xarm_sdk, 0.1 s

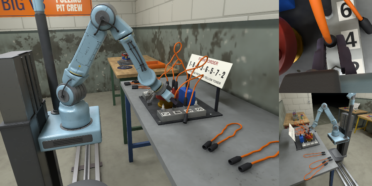R 563 -110 936, 71 0 -71, 1 -100 1, 18. Base. Camera 196 -946 1297, 21 92 -33, 97 -23 -3
arm.set_servo_cartesian([562.6, -110.4, 936.0, 179.1, -44.9, 1.1])
arm.set_gripper_position(207)
base.move(0.0, 0.0, 0.0)

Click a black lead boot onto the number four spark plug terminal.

arm.set_servo_cartesian([562.5, -110.4, 919.0, 179.1, -44.9, 1.1])
arm.set_gripper_position(0)
base.move(0.0, 0.1, 0.0)
